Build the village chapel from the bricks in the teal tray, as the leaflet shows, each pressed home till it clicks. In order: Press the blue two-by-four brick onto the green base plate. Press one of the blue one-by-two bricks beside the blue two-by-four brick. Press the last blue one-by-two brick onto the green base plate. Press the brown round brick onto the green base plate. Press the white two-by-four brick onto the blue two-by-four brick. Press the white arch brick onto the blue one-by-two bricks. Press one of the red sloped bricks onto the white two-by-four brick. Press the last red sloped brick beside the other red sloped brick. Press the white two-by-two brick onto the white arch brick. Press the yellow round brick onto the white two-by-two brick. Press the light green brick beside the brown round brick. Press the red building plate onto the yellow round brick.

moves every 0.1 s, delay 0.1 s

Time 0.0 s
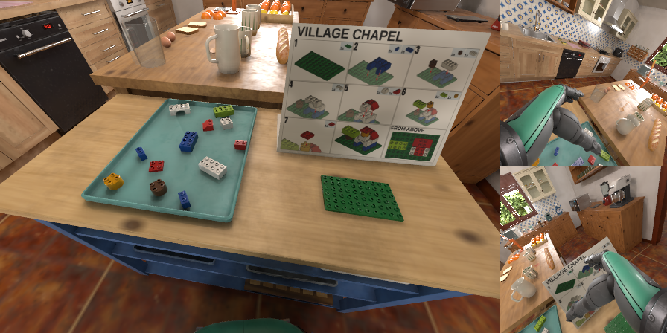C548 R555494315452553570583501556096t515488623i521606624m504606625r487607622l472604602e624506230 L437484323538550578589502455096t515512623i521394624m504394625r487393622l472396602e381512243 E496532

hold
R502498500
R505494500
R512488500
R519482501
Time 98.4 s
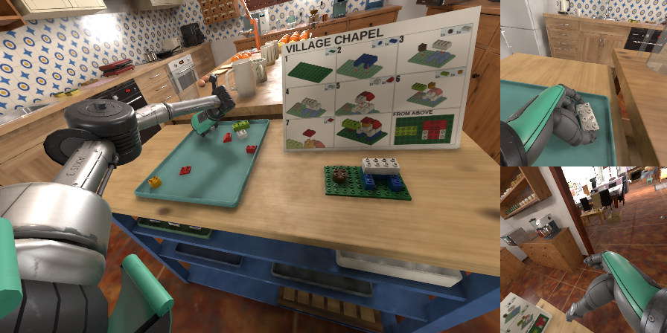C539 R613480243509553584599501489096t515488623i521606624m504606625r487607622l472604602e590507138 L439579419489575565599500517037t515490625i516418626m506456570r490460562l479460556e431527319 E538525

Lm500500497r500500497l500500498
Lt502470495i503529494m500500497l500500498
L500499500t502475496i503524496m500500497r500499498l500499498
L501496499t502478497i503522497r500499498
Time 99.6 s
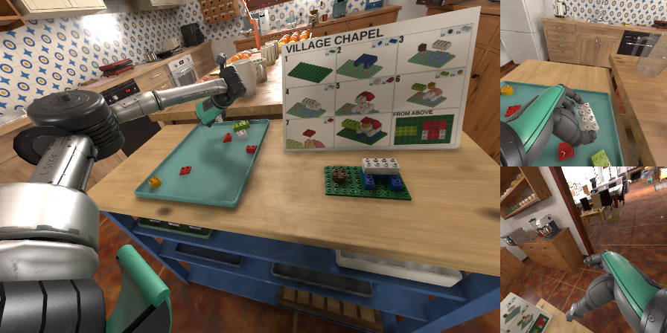C539 R613480243509553584599501489096t515488623i521606624m504606625r487607622l472604602e590507138 L455564405493575566600500510038t515490624i515418625m506455563r490457556l478458551e425521317 E538525

L540489464499504500500t502473496i503527495
L540491464499504500500t501475496i502525496
L541493463500504500500t501476497i502523497
L541494463500504500500t501477497i502522497e517492503
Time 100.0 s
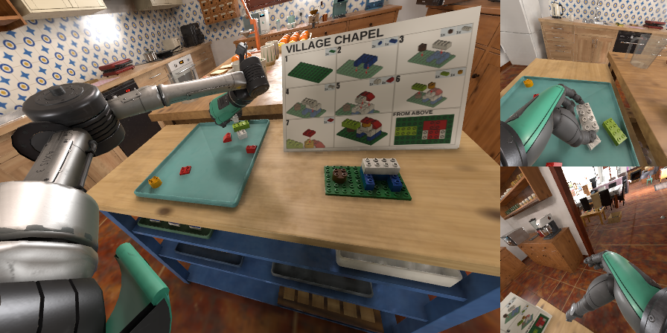C539 R613480243509553584599501489096t515488623i521606624m504606625r487607622l472604602e590507138 L472559389497575566600500504038t515490624i515418625m506455563r490457556l478458551e426519317 E538525

L541495463499504500500t501478497e520489503
L541496463499504499500t501476497e522486502
L541497463499504499500t502474496i503526495e527480500
L541497463499504500500t502471495i503528494e533476498
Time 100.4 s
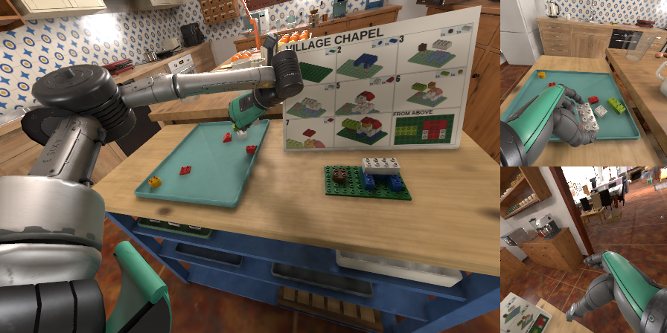C539 R613480243509553584599501489096t515488623i521606624m504606625r487607622l472604602e590507138 L489557373502575566600500498038t515490624i515417626m506455563r490457556l478458551e434515318 E538525

L541498462499504500500t502470495i502529494e535474495
L541499462500504500500t502471495i502528495e538474492
L540499463500504500500t502472495i502526495e537479491
L540499464499504500500t502474496i503525496e539482489
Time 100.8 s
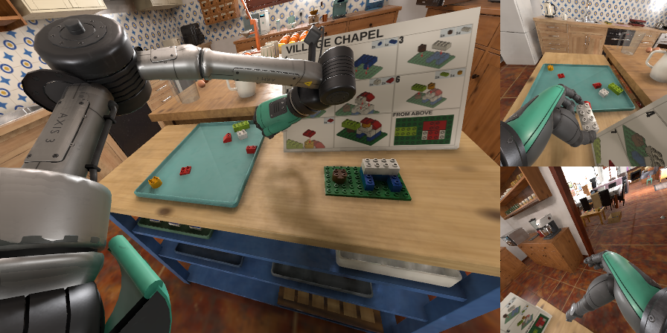C539 R613480243509553584599501489096t515488623i521606624m504606625r487607622l472604602e590507138 L507557357505575566600500492038t515490624i515418625m506455563r490457556l478458551e449504316 E538525

L540500463499504500500t502475496i502524496e541482485
L540501463499504500500i502523496e540484483
L540503463499504500500e540491483
L540502464499504500500e540491479
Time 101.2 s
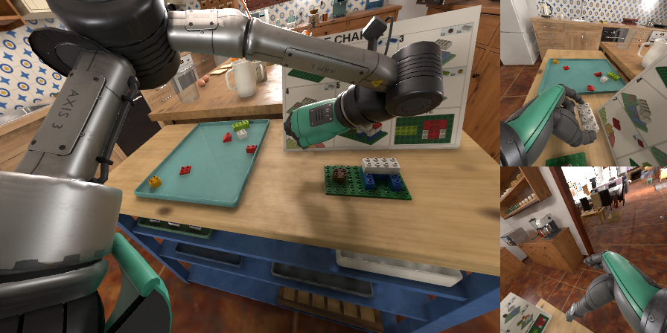C539 R613480243509553584599501489096t515488623i521606624m504606625r487607622l472604602e590507138 L525557341509575565599501486038t515490624i515418625m506455563r490457556l478458551e467496310 E538525

L540504463500505500500e540496479
L540506464500505499500t502476497e538502481
L538509465499504499500
L534514468499504500500t502477497
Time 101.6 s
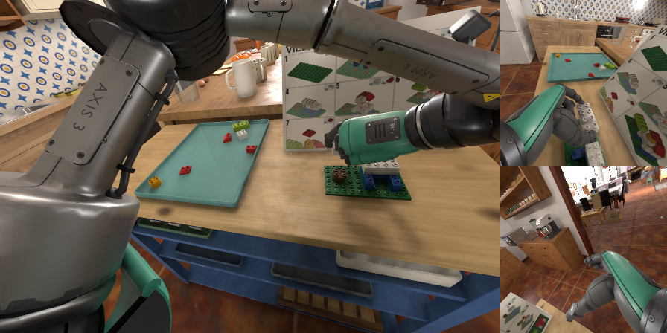C539 R613480243509553584599501489096t515488623i521606624m504606625r487607622l472604602e590507138 L543559325513575565598500480038t515490624i515417625m506455563r490457556l478458551e484495301 E538525

L530517472500504500500t502476497i502523497e528518489
L521516480t502475496e520522497
L513514488500502499500t502474496i502524496e511522504
L506510495t502473496i502526496e505516505
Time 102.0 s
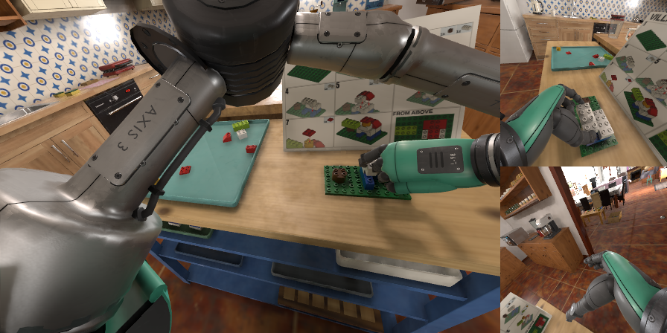C539 R613480243509553584599501489096t515488623i521606624m504606625r487607622l472604602e590507138 L554566314515575564597501476038t515490624i515417625m506455563r490457556l478458551e497502296 E538525

L501505498t502471495i503528495e501510505
hold
hold
L500501500
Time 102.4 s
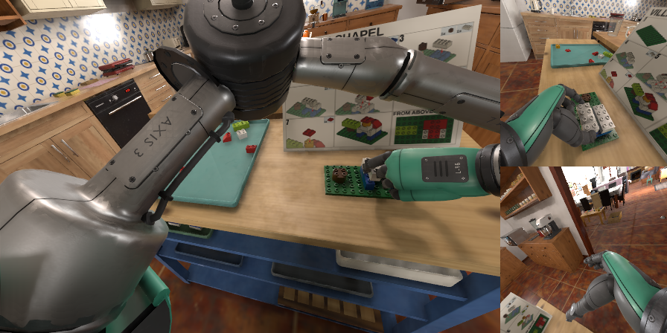C539 R613480243509553584599501489096t515488623i521606624m504606625r487607622l472604602e590507138 L555568313516575564597500475038t515490624i516417626m506455563r490457556l478458551e498507298 E538525

hold
hold
Lt502473496i501527495
hold
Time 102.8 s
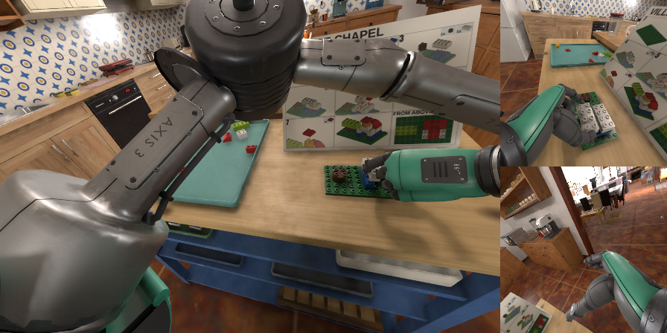C539 R613480243509553584599501489096t515488623i521606624m504606625r487607622l472604602e590507138 L555568313516575564597500475038t515490624i516417626m506455563r490457556l478458551e498507298 E538525

hold
Lt502475496i502525496
L500500501
L501502504t502476497i502523497
L502505508e501508504
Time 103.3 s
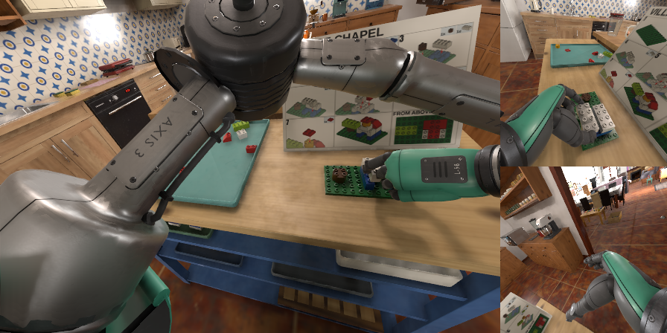C539 R613480243509553584599501489096t515488623i521606624m504606625r487607622l472604602e590507138 L555568314516575564597500475038t515490624i515417625m506455563r490457556l478458551e498507298 E538525

L502507508500499500500e501509503
L501507506t502475496i503525496e500507503
L500504502t502474496i503526496
L499507499t502473496i503527495
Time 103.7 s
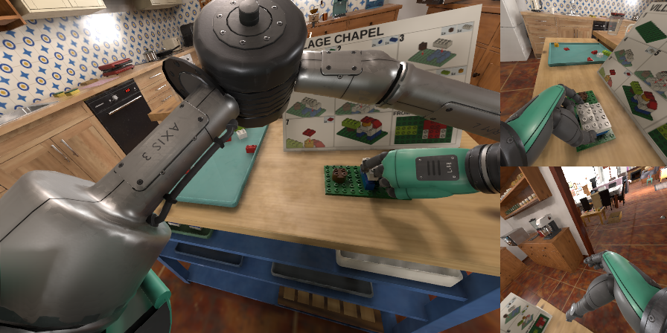C539 R613480243509553584599501489096t515488623i521606624m504606625r487607622l472604602e590507138 L556571317516575564597500476038t515490624i515417625m506455563r490457556l478458551e498510299 E538525

L500504500t502471495i502528494
L501502500i502529494
L500501499i502528495
Lt502473495i502527495
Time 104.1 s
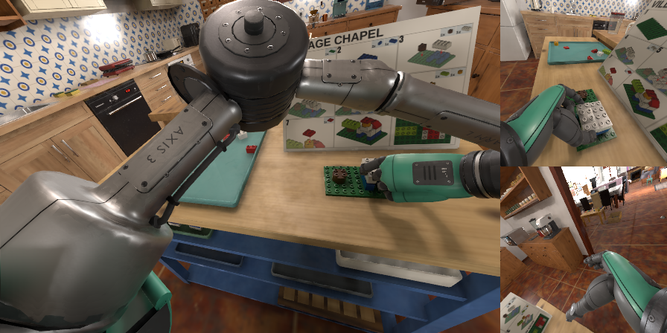C539 R613480243509553584599501489096t515488623i521606624m504606625r487607622l472604602e590507138 L556573317516575564597500476038t515490624i515418625m506455563r490457556l478458551e499511299 E538525

L499501500t502473496i502526496
Lt501474496i502525496
L500501501t501475496i502524496
L500502502
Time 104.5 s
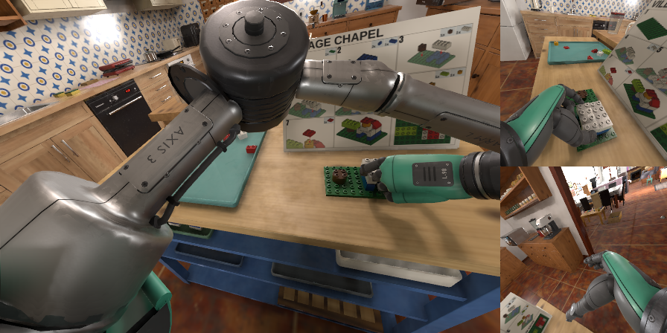C539 R613480243509553584599501489096t515488623i521606624m504606625r487607622l472604602e590507138 L556573317516575564597500476038t515490624i515418625m506455563r490457556l478458551e499512299 E538525

L500503501t501476497i502523497
L500505500e500507503
Le500507503
Lt500475496i501525496
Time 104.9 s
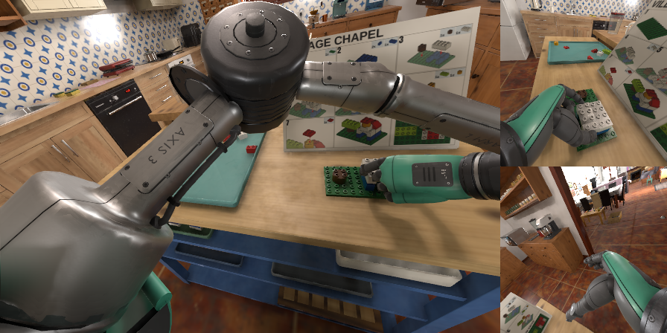C539 R613480243509553584599501489096t515488623i521606624m504606625r487607622l472604602e591507138 L556573317516575564597500476038t516490624i516417625m506455563r490457556l478458551e499512300 E538525

Lt500473496i502526496
Lt500472495i502528495
Lt500478497i501521497
L500502501t500493500i500507500
L500501501t500501500i500499500
L500500501t500501500i500499500
L500499501t500501500i500498500
Lt500502500i500498500
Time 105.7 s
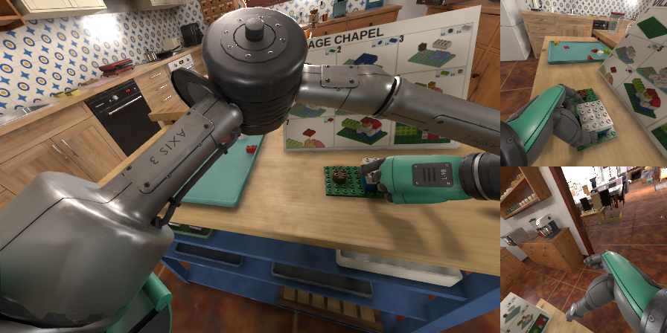C539 R613480243509553584599501489096t515488623i521606624m504606625r487607622l472604602e590507138 L556574317516575564597500476041t516492624i516415625m506455563r490457556l478458551e499513300 E538525

L500497500t500504500i500496500m500500502r500501501l500501501
L500491500t499503500m500501506r500500503e499493498
L500485500t499499500i499500500m500501511r500503510l501502508e497488497
L500487499t499490500i500510500m500501508r500502508
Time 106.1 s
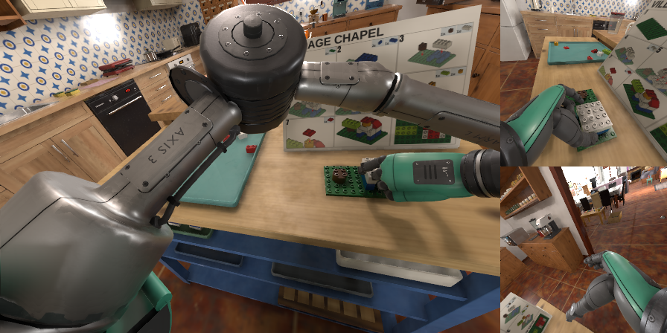C539 R613480243509553584599501489096t515488623i521606624m504606625r487607622l472604602e590507138 L556572317516575564597500476046t516495624i516412625m506456565r490457557l478459552e498511300 E538525

L501492499t500498500i500502500m500500505r500501506
Lt500493500i500506500m500500501r500500501
Lt500502500i500498500m500500501r500500501l500500501
Lt500499500i500502500
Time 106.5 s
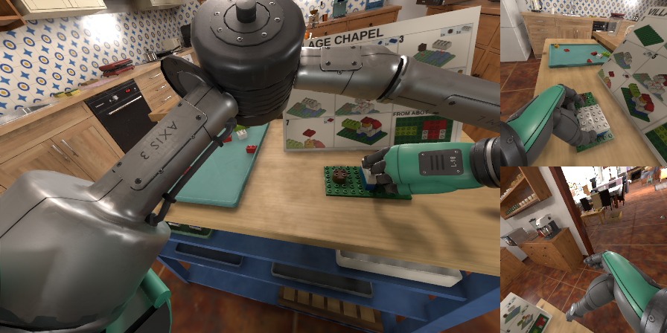C539 R613480243509553584599501489096t515488623i521606624m504606625r487607622l472604602e590507138 L556568317516575564597500476037t515490624i515417626m506456574r490460566l479461559e498509299 E538525

Lt500495500i500506500
Lt500489500i500512500
Lt500489500i500512500
Lt500490500i500513500
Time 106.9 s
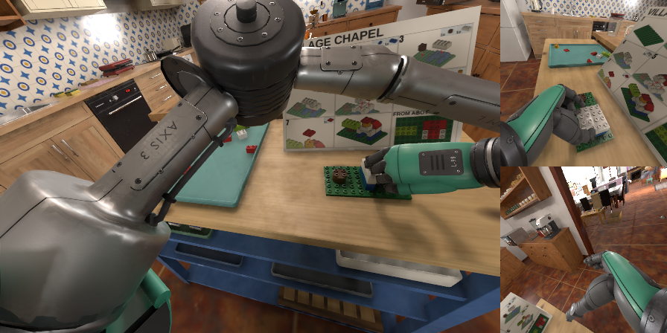C539 R613480243509553584599501489096t515488623i521606624m504606625r487607622l472604602e590507138 L556568317516575564597500476028t515484625i515424626m506457574r490460566l478461560e498509299 E538525

Lt500490500i500506500
Lt500497500
Lt500493498i501510497m500500499r500500499l500500499
Lt500499500i500502500m499500500l501500500
